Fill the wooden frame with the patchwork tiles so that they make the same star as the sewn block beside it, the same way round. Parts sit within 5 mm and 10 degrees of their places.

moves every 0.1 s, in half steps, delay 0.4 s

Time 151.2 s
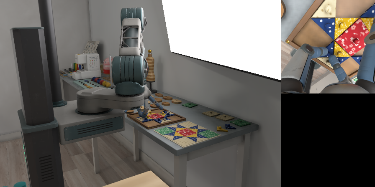C514 R500607563503600493548493412010t500486657i622500640m500515658r378500640e493487521

R500484500i502500498
R504474501r499500499
R509464506r499500499
R524464520496492499500
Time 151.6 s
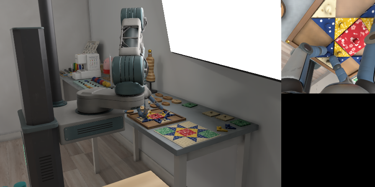C514 R500606563503600493548493412016t500482657i623500640m500518658r377500639e492487521

R546472538491476496500r499500499
R570484556488458492500
R587494569485444487500
R594500573484436483500
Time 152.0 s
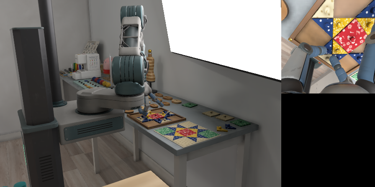C514 R501600564503600493548493413016t500482657i624500638m500518658r377500639e493484519

R596502575486434478500e507538576
R596500575489434478500e507540566
R596500575491434475500
R598500575495434474500
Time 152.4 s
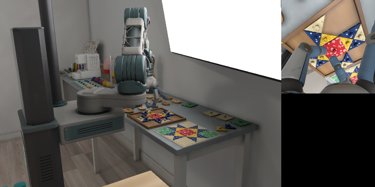C514 R517597576513598487573481434017t500482657i624500638m500518658r376500638e497489532

R598502573497432474500
R600502572501432473500
R600502572505432473500
R597500569507434474500
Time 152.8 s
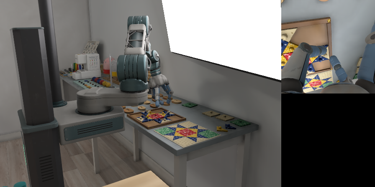C514 R538597592533594490591465476017t500482657i624500638m500518658r376500638e500496545

R590500562510436478500
R576500552511444482500
R559500539511456484500
R536498526510470490500
